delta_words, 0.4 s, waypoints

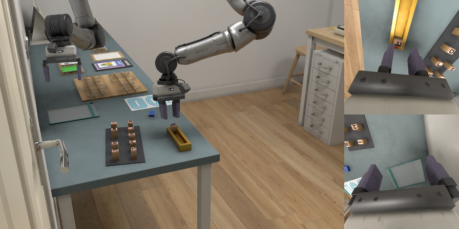R -378 459 1305, 4 95 -31, -98 -2 -19, 94. L -21 575 1239, 4 97 -25, -92 -5 -38, 32. Base. Camera 650, -1 42 91, 100 2 0

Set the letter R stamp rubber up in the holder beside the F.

R away 1 L left 72 up 3 away 14 tipaway 1 ccw 33 tipleft 20 B500500500
